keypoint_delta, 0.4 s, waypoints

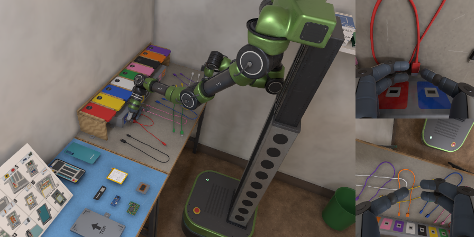R 247 936 1317, -7 100 3, -1 3 -100, 18, tips 0 -19 129, 12 17 130, -12 17 130. L -154 1050 1093, -8 100 0, -41 -3 -91, 19, tips 0 19 130, 12 -18 131, -12 -17 131. Base. Camera 1063, 6 68 73, 100 -9 0

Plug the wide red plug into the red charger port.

R501500500499499504499500495t500500500i500500501m500500501 L495507488499501497502501505t500500500i500500500m500500500
